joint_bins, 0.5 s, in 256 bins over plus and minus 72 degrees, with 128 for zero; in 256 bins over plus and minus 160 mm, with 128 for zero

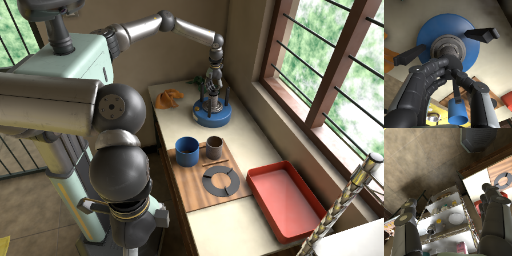R joints -7 139 4 93 -79 48 13, 434 -512 585, 0 0 -100, 0 100 0, 126, tips 0 -75 145, 23 74 147, 0 74 147, -23 74 147. L joints 95 61 -123 62 -65 16 -115, 525 594 208, 0 -1 -100, 88 -47 1, 10, tips 0 14 145, 23 -8 146, 0 -13 148, -23 -9 145. Torso joints 868. Base. Camera 551 -708 1089, -9 73 -68, 99 12 1

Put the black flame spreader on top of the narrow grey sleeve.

128 128 128 128 128 128 128 255 128 128 128 128 128 128 128 128 128 128 128 128 125 127 128 126 130 129 128 0 128 128 128 128 128 128 128 128 128 128 128 128 128 128 128 128
